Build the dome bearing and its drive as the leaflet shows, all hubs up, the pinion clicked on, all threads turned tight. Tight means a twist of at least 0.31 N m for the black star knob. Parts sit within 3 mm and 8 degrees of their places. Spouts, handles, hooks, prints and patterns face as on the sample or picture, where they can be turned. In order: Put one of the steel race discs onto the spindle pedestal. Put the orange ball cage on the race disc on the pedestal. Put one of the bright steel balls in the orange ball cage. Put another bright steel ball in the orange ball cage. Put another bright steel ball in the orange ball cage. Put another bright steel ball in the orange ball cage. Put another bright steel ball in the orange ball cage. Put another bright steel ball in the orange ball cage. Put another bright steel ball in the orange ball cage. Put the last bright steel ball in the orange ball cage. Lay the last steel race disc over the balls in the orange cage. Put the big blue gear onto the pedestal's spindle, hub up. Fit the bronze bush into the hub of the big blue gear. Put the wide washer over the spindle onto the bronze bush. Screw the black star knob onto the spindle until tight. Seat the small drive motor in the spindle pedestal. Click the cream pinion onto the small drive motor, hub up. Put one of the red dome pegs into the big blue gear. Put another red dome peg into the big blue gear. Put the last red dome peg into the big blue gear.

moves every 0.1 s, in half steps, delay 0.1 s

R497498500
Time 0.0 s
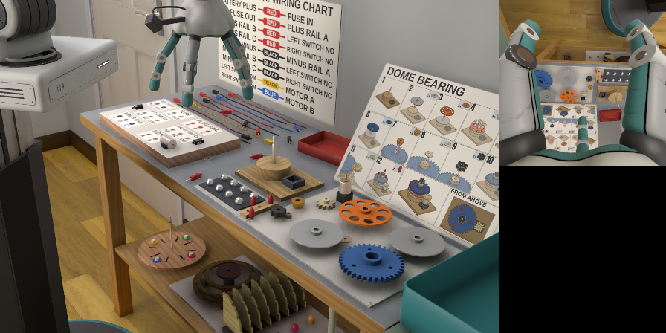C525 R481584512500600500527500596158t500410647i585472647m553573647r447573647l415472647e402476557

B503497500
B510491500
B520482500
B529473500
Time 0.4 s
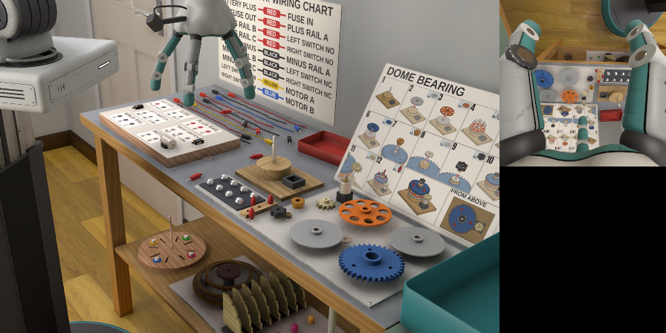C525 R482583509500600500527500596158t500410647i585472647m553573647r447573647l415472647e403476555

B537465500
B542461500
B545459500
B545459501
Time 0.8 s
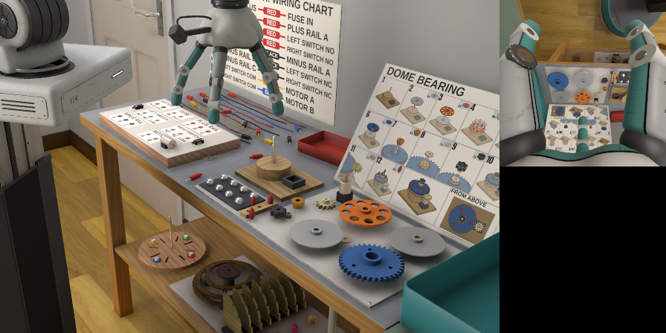C525 R495584489500600500527500596158t500410647i585472647m553573647r447573647l415472647e414476537

B543460501
B538464500
B532470500
B524478500
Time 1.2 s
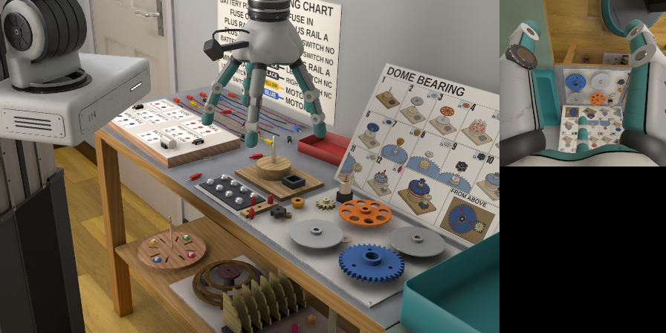C525 R508584467500600500527500596158t500410647i585472647m553573647r447573647l415472647e427476516

B515487500
hold
hold
hold
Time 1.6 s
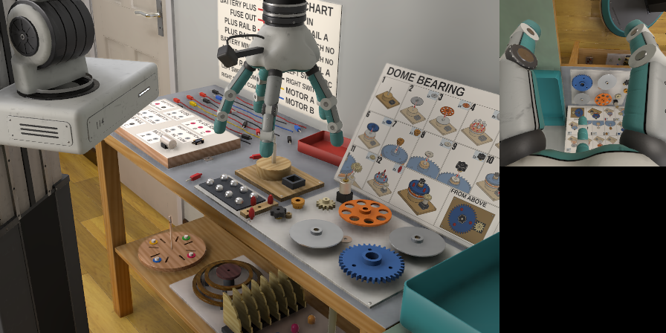C525 R512584462500600500527500596158t500410647i585472647m553573647r447573647l415472647e432476508

hold
hold
hold
hold
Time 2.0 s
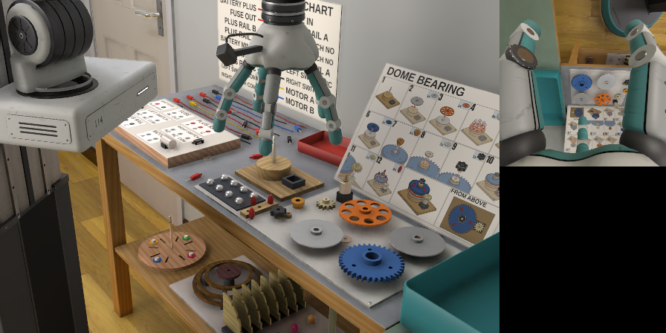C525 R512584462500600500527500596158t500410647i585472647m553573647r447573647l415472647e433476508

hold
hold
Ri502499499l498499499
Ri510497495l490497495
Ri519494490l481494490
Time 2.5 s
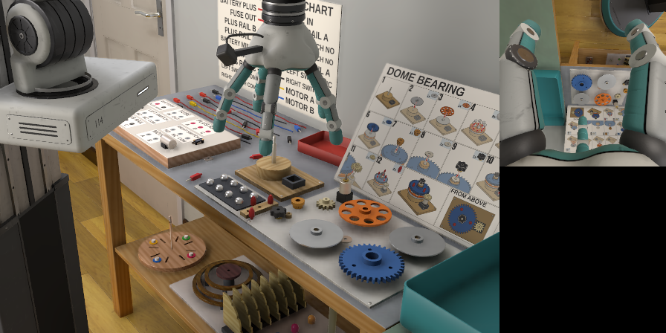C525 R512584462500600500527500596158t500410647i587472646m553573647r447573647l413472646e433476508

Ri518494489l482494489
Ri517495487l483495487
hold
Ri509497492l491497492
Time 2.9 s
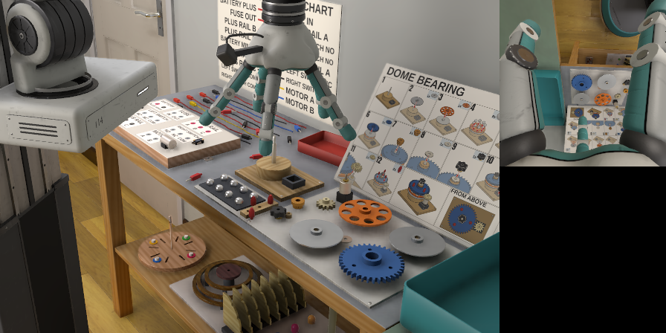C525 R512584462500600500527500596158t500410647i606466636m553573647r447573647l394466636e433476508

hold
Ri504498496l496498496
R502508510t500504500m498497500r502497500
R507524525500498500500t500507500m496494500r504494500
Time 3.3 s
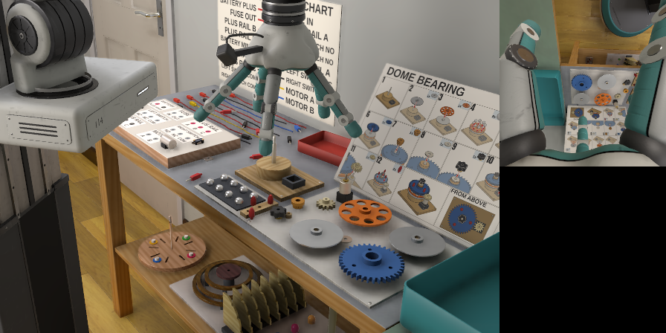C525 R512584462500600500527500596158t500410647i612463630m553573647r447573647l388463630e433476508

R512542543500494500500t500510500m494492500r506492500
R519558560500492500500t500510500m494492500r506492500
R524566570501492499500t500508500m494492500r506492500
R524568572500492497500t500506500m494492500r506492500
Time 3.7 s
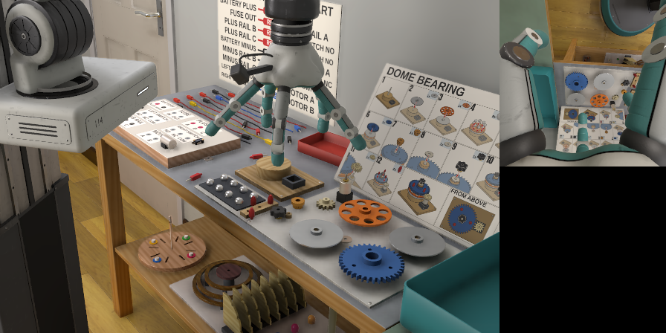C525 R516594473499600500522500598139t500423647i612463629m545563647r455563647l388463629e437477508

R523570574499492499500t500505500m494491500r506491500
R523570574500492500500t500506500m494491500r506491500
R524570572501492499500t500507500m494491500r506491500
R524570572501492499500t500508500m493491500r507491500
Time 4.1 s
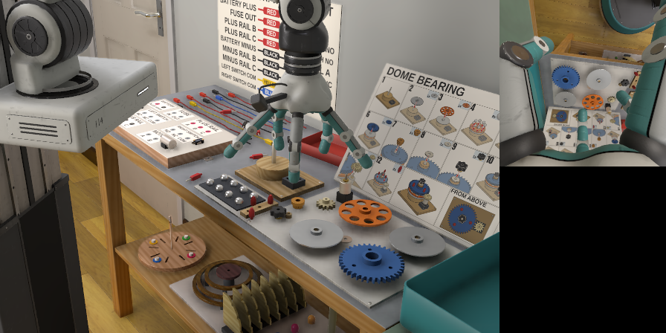C525 R522610489500600499516501599117t500430647i612463629m538552647r462552647l388463629e446480510

R524570572501492499500t500508500m493491500r507491500
R524570572501492499500t500508500m493491500r507491500
R524570572501492499500t500508500m493491500r507491500
R522570571501492499500t500508499m493491496r507491496
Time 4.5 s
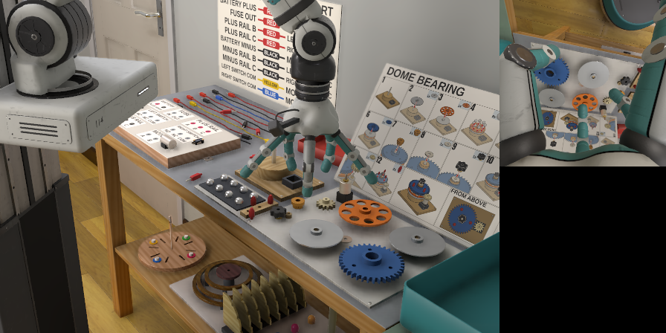C525 R528627506500600499510501600092t500441647i612463629m530541647r470541647l388463629e459486513

R522570568501492499500t500508499m493491492r507491492
R521574567501492499500t500509500m494491489r506491489
R519580557501492499500t500510499m494491490r506492490
R514586545501492499500t500511495m494492493r506492493
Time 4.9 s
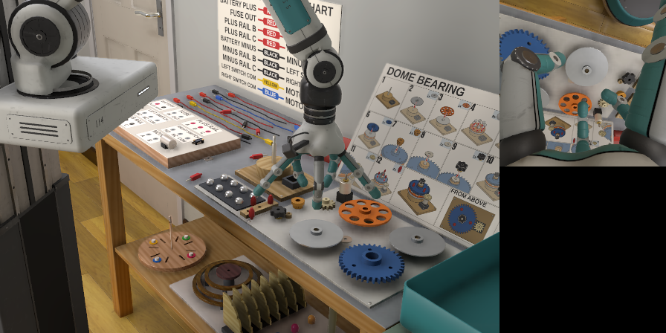C525 R533643521500600500504500600064t500451646i612463629m521529637r479529637l388463629e472496520

R509576529501494499500t500511491m494492497r506492497
R504558514500494500500t500511489m498498499r502497499
R499534504t500510491m498497499r502497499
Rt500510495m499498500r501498500
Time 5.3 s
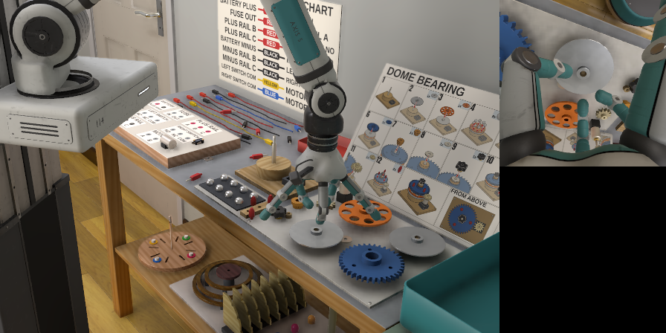C525 R536659527499600499499501600043t500466636i612463629m516522633r484522633l388463629e483508524

Rt500505500m500499500r500499500
R497498497t500501501i498501502m496495497r504495497l502501502
Rt500494501i501500500m499499500r501499500l499500500
Rt500499499
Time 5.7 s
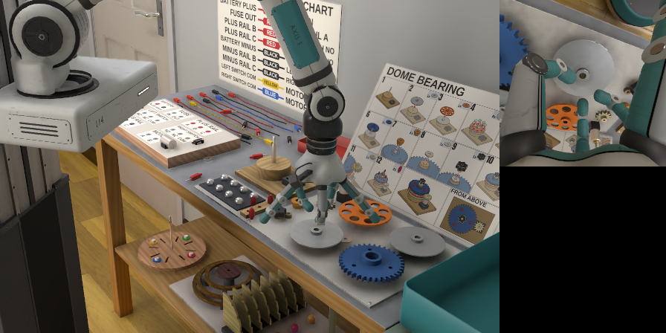C525 R535660527500600500499500600033t500472634i612463630m514519631r486519631l388463630e484509524

Rt500504498
R497496497t500508496i499500501m498497498r502497498l501500501
Rt500513493i497501503m494492494r506492494l503501503
R497496497t500501500i501500499m501500500r499500500l499500499
